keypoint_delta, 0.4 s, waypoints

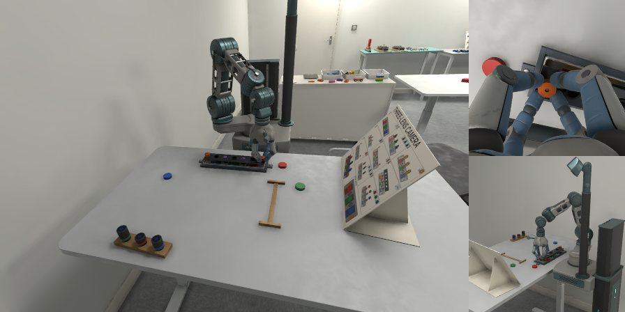R 88 518 838, 0 100 0, -75 0 66, 19, tips 0 -19 156, 20 0 156, 0 19 157, -19 0 157. Base. Camera 568, -3 52 86, 100 7 0

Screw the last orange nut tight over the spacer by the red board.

R500498500519501504483501494t500494500i507500500m500507501r493500500
